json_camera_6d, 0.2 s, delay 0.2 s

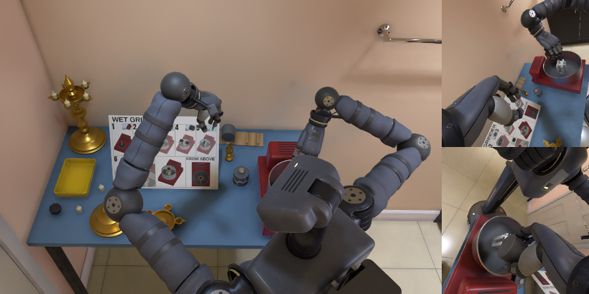R 291 41 1302, -8 53 84, -32 79 -53, 52, tips 15 14 124, 21 80 125, 4 81 125, -13 81 122, -27 76 109. L -35 -64 1120, -3 67 74, -64 56 -53, 20, tips 15 -30 124, 24 -65 125, 6 -65 125, -10 -41 66, -22 -39 59. Base. Camera 1254, 3 -67 -75
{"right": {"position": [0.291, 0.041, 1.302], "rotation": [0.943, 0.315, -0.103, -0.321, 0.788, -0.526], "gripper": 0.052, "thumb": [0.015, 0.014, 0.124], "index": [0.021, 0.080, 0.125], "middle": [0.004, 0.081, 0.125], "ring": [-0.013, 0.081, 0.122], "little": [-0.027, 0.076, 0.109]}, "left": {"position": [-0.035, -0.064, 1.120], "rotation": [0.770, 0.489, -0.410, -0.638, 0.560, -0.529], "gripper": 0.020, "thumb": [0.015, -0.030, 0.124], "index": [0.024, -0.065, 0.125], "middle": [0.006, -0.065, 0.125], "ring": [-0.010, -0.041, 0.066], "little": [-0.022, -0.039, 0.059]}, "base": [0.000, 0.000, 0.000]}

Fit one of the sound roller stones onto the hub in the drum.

{"right": {"position": [0.319, 0.080, 1.300], "rotation": [0.992, 0.091, 0.091, -0.026, 0.836, -0.549], "gripper": 0.037, "thumb": [0.016, 0.060, 0.108], "index": [0.020, 0.054, 0.120], "middle": [0.005, 0.065, 0.121], "ring": [-0.012, 0.074, 0.121], "little": [-0.027, 0.076, 0.109]}, "left": {"position": [-0.035, -0.064, 1.120], "rotation": [0.770, 0.489, -0.410, -0.637, 0.560, -0.529], "gripper": 0.020, "thumb": [0.015, -0.030, 0.124], "index": [0.024, -0.065, 0.125], "middle": [0.006, -0.065, 0.125], "ring": [-0.010, -0.041, 0.066], "little": [-0.021, -0.039, 0.058]}, "base": [0.000, 0.000, 0.000]}
